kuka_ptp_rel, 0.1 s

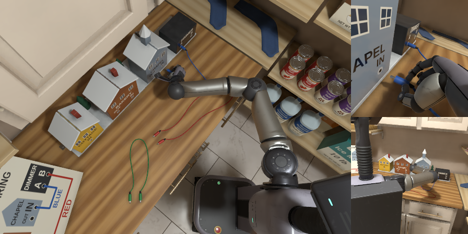R joints 73 81 97 89 35 90 -32, 456 -574 31, 43 -38 -82, -57 -82 8, 2, tips 15 28 90, 17 47 92, 6 38 53, -8 36 47. Torso joints 770. Base. Camera 434 -30 989, -2 -32 -95, -100 -8 5

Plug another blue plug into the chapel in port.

PTP_REL {A1 -2.95, A2 -0.89, A3 3.55, A4 -1.18, A5 -0.96, A6 0.35, A7 -0.41}
GRIP(0.0)
SET_torso({t1 0.9})
